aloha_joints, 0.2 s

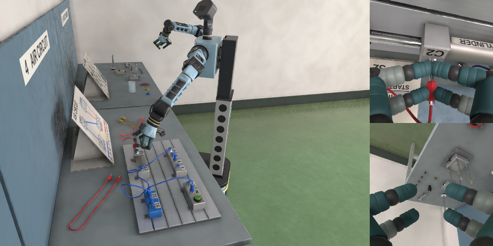R joints 112 70 -94 120 75 -95 -12, 488 -326 1115, 43 -26 -87, 52 86 0, 29, tips 19 -23 109, 19 23 109, -19 23 109, -19 -23 109. L joints 59 103 -109 48 -22 33 46, 214 854 897, 41 37 -83, -67 74 0, 0, tips 19 5 107, 19 -5 107, -19 -10 107, -19 11 107. Torso joints 714. Base. Camera -220 1862 1586, 19 -87 -45, -97 -23 4
[1.035, 1.795, -1.901, 0.837, -0.388, 0.576, 0.808, 0.00, 0.019, 0.005, 0.107, 0.019, -0.005, 0.107, -0.019, -0.010, 0.107, -0.019, 0.011, 0.107, 1.949, 1.223, -1.644, 2.088, 1.309, -1.654, -0.213, 0.26, 0.019, -0.023, 0.109, 0.019, 0.023, 0.109, -0.019, 0.023, 0.109, -0.019, -0.023, 0.109, 0.714, 0.000, 0.000, 0.000]

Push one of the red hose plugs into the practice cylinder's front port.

[1.037, 1.787, -1.903, 0.822, -0.384, 0.582, 0.806, 0.00, 0.019, -0.002, 0.101, 0.019, 0.005, 0.098, -0.019, 0.002, 0.098, -0.019, -0.001, 0.098, 1.949, 1.225, -1.644, 2.089, 1.309, -1.654, -0.214, 0.26, 0.019, -0.023, 0.109, 0.019, 0.023, 0.109, -0.019, 0.023, 0.109, -0.019, -0.023, 0.109, 0.714, 0.000, 0.000, 0.000]
